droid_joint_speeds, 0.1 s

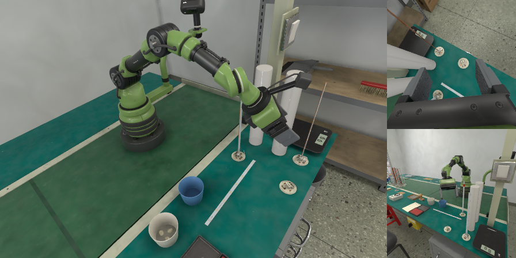R joints -2 53 62 33 45 103, 502 98 970, 50 46 -73, 64 -77 -4, 80. Camera 627 -333 1313, -55 55 -63, 75 65 -9

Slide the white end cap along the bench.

[0.00, 0.55, 0.01, 1.17, -0.59, -0.85, 0.15]
